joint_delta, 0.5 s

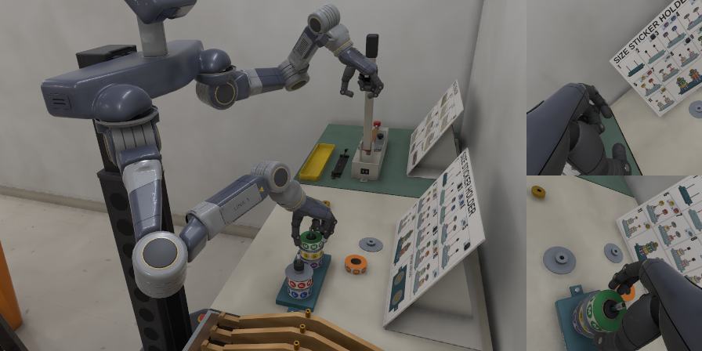R joints 45 63 -91 111 51 -64 23, 439 -48 97, 0 0 -100, 72 70 0, 62, tips 15 7 124, 24 83 126, 7 84 125, -10 42 57, -22 41 51. L joints 53 92 -49 97 74 -100 30, 505 250 369, 0 0 -100, -99 11 0, 23, tips 17 -21 107, 17 -74 108, 6 -43 74, -10 -40 66, -22 -39 59. Torso joints 589. Base. Camera 637 -874 697, -32 83 -45, 94 34 -5

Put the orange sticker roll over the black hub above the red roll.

R475559583492589453481515t500494500i500509500m500509500r500499508l500499505 L500499499500499501500501i500499500m500500500r500500499l500500499 B500500500
